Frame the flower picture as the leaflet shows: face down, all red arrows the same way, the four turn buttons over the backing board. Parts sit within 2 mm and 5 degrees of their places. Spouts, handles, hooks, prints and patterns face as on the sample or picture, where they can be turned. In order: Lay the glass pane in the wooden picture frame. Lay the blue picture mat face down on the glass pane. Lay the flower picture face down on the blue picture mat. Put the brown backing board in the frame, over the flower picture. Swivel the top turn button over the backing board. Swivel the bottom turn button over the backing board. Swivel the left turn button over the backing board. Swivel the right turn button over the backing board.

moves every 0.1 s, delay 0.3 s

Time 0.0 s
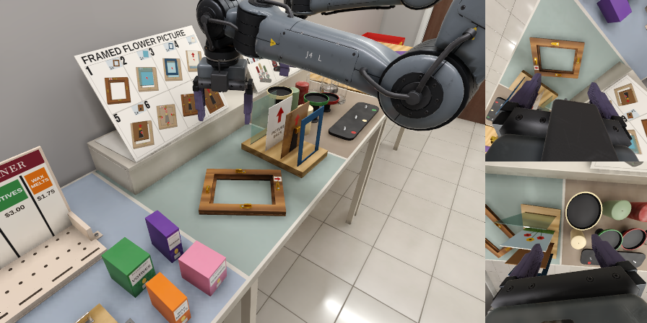C536 R539587501496600498539503592094e603518444 L490581402500600505401499513094e559535340

hold
B500499501
B501498505
B503495511
B504493516
B505490521
B506488526
B507486531
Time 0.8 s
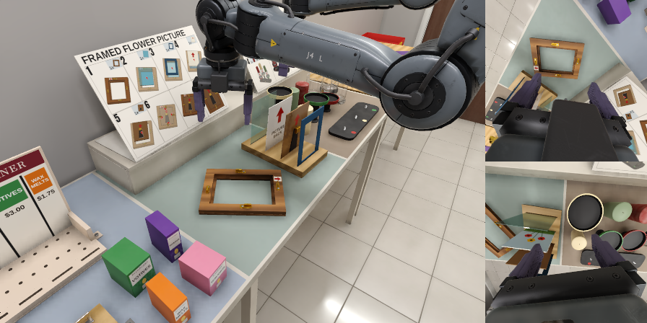C536 R537587501496600498538503592094e602518445 L490581401499600505401499511094e559535341

B509484536
B510482540
B511480544
B512478549
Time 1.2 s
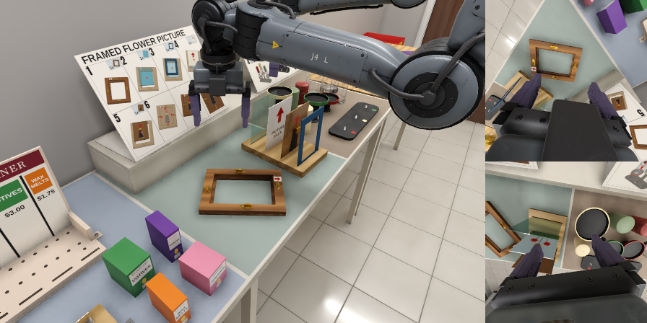C536 R528587499496600498531503595094e596518449 L489581396499600505400499503094e562535341

B513476554
B515474557
B516473561
B517471565
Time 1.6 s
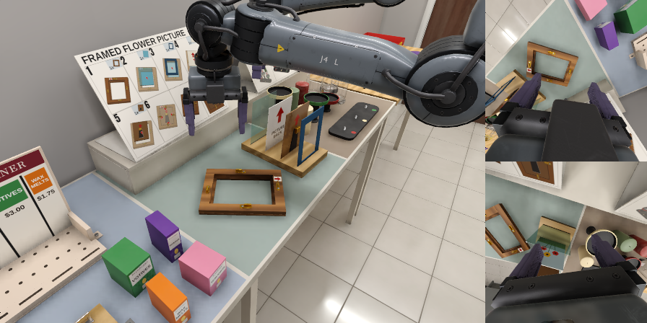C536 R512587495497600498517503598094e586518454 L487581388498600505401499490094e567535343

B517470568
B518469570
B519468573
B520466576
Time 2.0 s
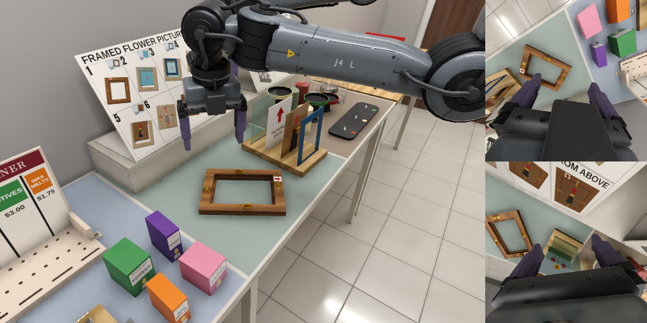C536 R490587486497600497499503600094e571518460 L486581375498600504404499471094e574535347

B520465578
B521465580
B521464582
B522464582
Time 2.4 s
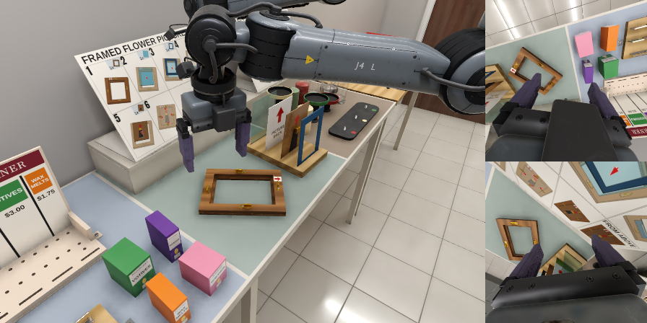C536 R468587469498600497476503597094e553518462 L489581361497600504413499450094e580535353

B522464583
B522463584
B522462585
B522463584
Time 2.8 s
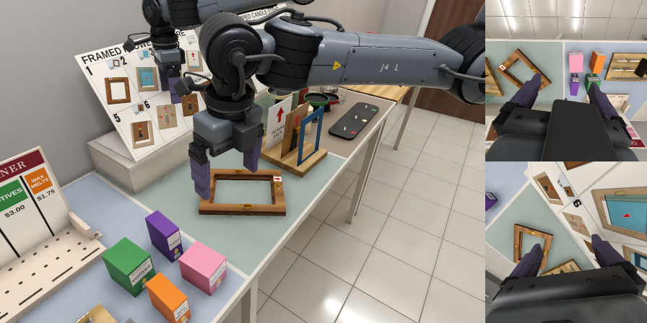C536 R448587446499600496453503588094e532518460 L495581346496600503428499430094e586535361

B522463584
B522463583
B522464582
B522464581
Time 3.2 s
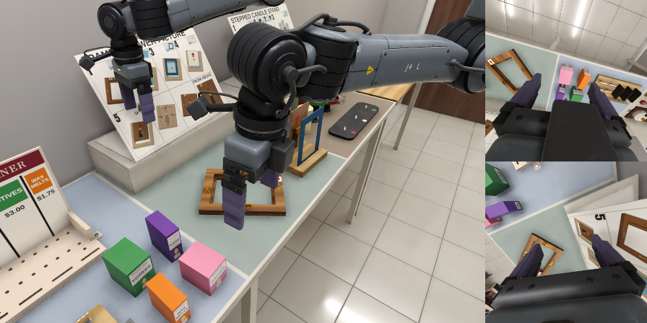C536 R434587417500600496431503573094e512518452 L506581333495600502449499414094e589535371

B521465579
B520466578
B519467575
B518468572
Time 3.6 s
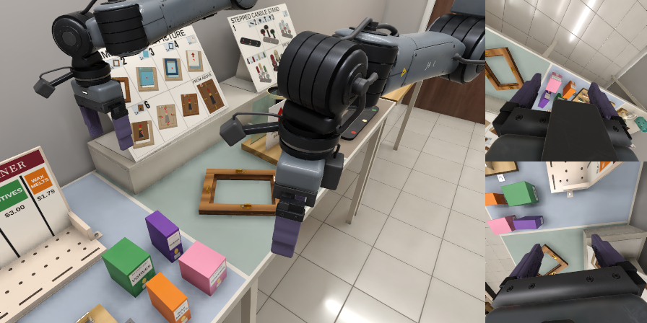C536 R428587386501600496415503553094e494518440 L519581323495600500473499404094e590535381

B518469570
B517471567
B516472563
B515473559
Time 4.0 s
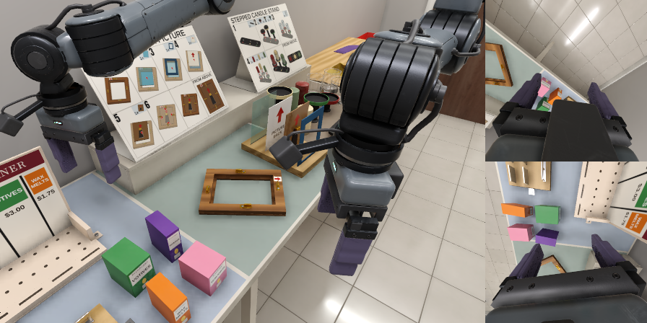C536 R430587357502600497405503532094e481518425 L533581317495600499496499400094e589535390

B514475556
B513477552
B512479547
B511481543
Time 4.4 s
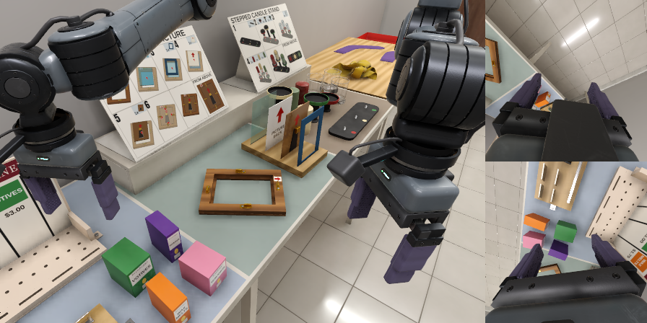C536 R437587334503600497401503512094e474518411 L545581315495600498516499401094e586535397

B510483539
B508484534
B507487529
B505489524
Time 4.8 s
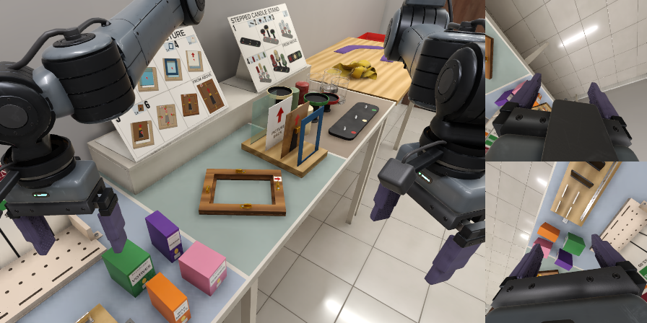C536 R445587317503600497400503497094e470518398 L555581314496600498530499405094e583535402

B504491519
B503494514
B502496509
hold
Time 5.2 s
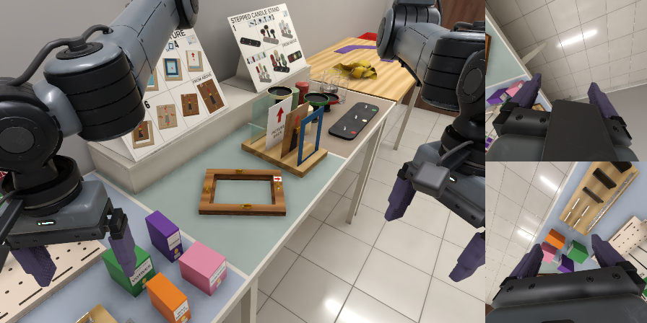C536 R451587307503600497401503488094e469518391 L561581315496600497539499408094e580535405

hold
hold
hold
hold
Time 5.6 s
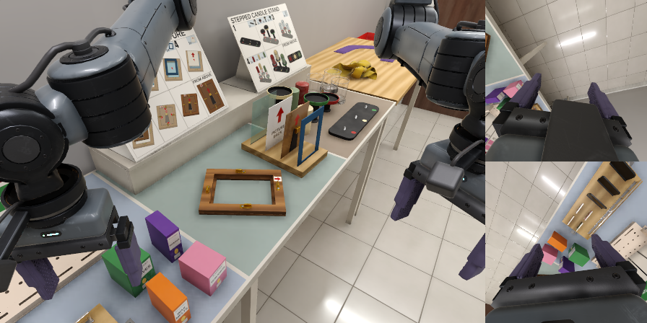C536 R454587305503600498401503485094e468518389 L563581315496600497542499409094e579535406

R500505500e500505500 L500505500e500505500
R500513500e500513500 L500513500e500513500
R500519501e500519500 L500519501e500519500
R500520500e500520500 L500520501e500520500
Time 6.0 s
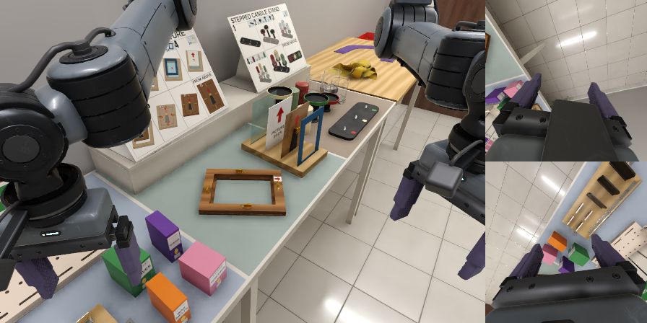C536 R453587305503600498401503485094e468518389 L563581316496600497542499409094e580535406

R500517499e500519500 L500517500e500519500
R500511500e500513500 L500511499e500512500
hold
hold
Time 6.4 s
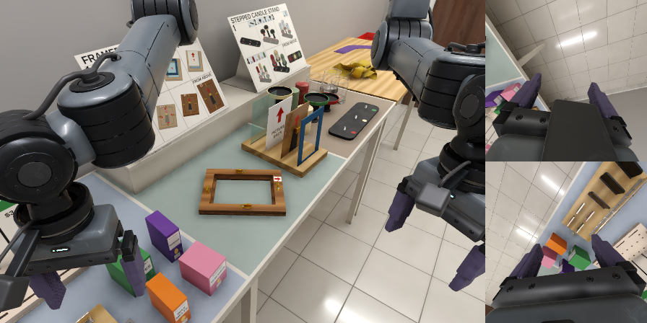C536 R453594305503600498401503485094e468526389 L563587316496600497542499409094e580542406

L500500500
R500500500
hold
L500500502499502500460
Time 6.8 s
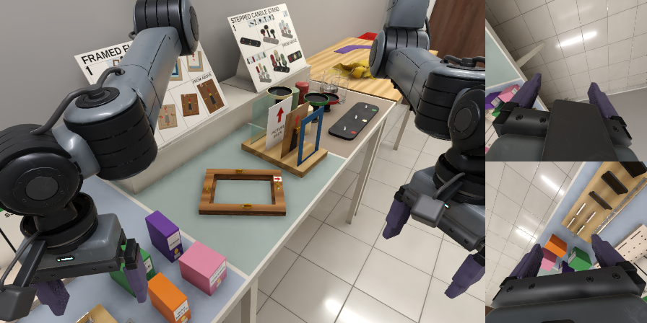C536 R453597305503600497401503485094e468529389 L563591315496600497542499409094e579545406

L499500505497505499460
L499501510494510498460
L499501516490516498500
L498501521488521498460
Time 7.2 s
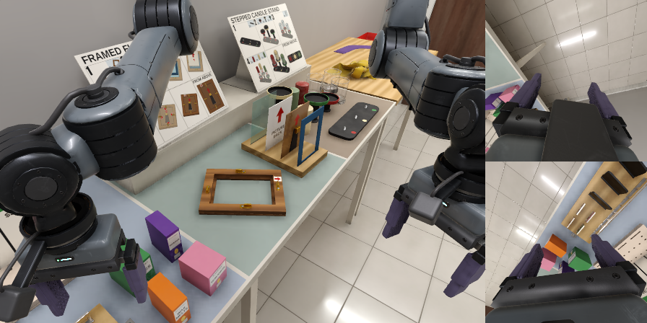C536 R453597305503600497401503485094e468529389 L563591316496600496541498409094e580546407

L497501523487523497460
L497500522486523496468
L497500522485522495500
L497500522485521494500
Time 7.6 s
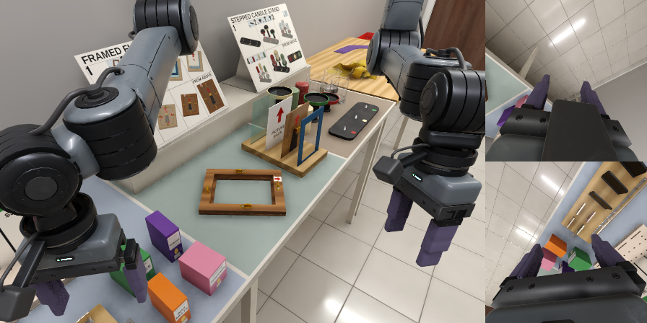C536 R453597305503600498401503485094e468529389 L562591324497598481514482403055e583549419

L497500522485522494500
L496500522485522494500
L495499522485521493500
L495499523485521493500
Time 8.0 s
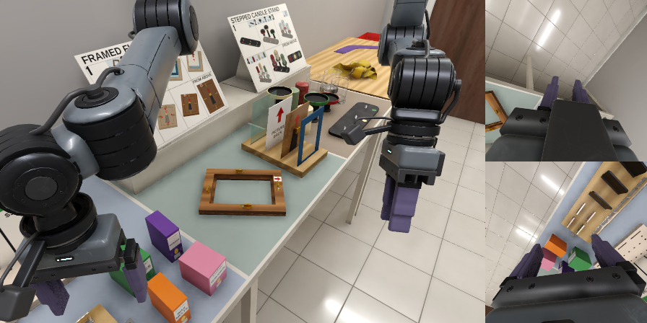C536 R453597305503600498401503485094e468529389 L561591332495593463483463409030e596549437

L495499524485521493500
L493500525485520492500
L494499525484520491500
L494498525484520491500
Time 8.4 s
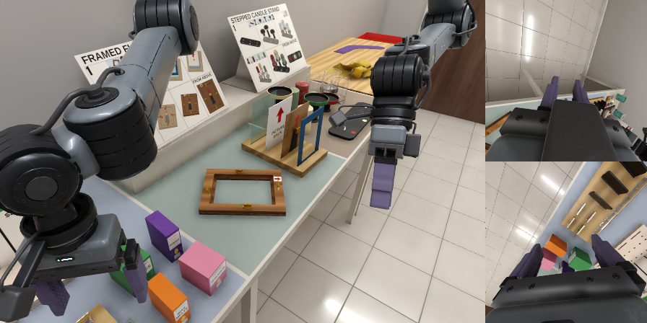C536 R453597305503600498401503485094e468529389 L559590344488581443447446434030e622540442

L493499527484520490500
L491499528485520489500e512489508
L491498530486520489500
L490498531486520488500
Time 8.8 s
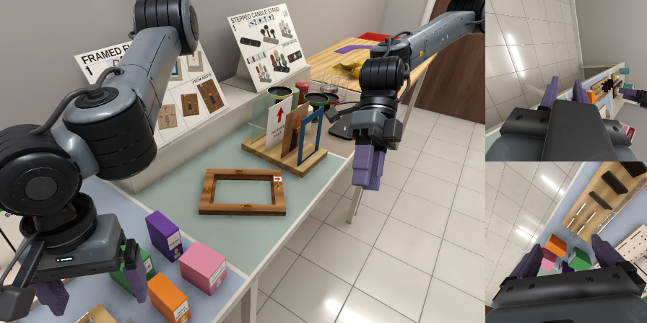C536 R453597305503600498401503485094e468529389 L556590355478568430424443468030e636531444

L489499534487520487500
L487500538489520487500
L486500541491520486500
L485500546493520485500
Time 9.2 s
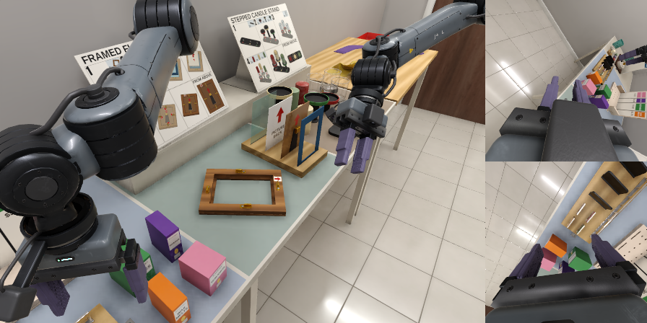C536 R453597305503600498401503485094e468529389 L552589369467557425411455506030e641527447

L483500551496520486500
L484501554498518487500e502494511
L486502556500515489500e499495514
L486502557501512491500e496496519
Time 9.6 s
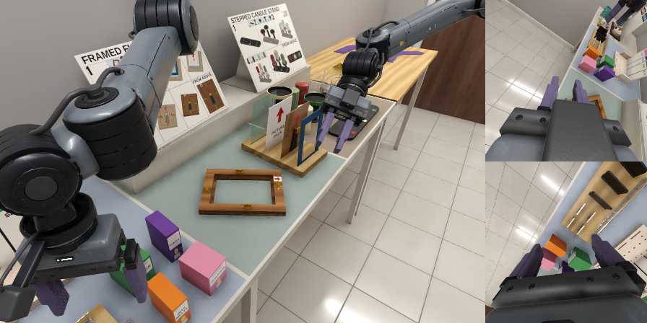C536 R453597305503600498401503485094e468529389 L545589389456556430410478538030e644523452

L487502557502510493500
L488502557502508495500
L490502556502506496500
L491502557501504497500
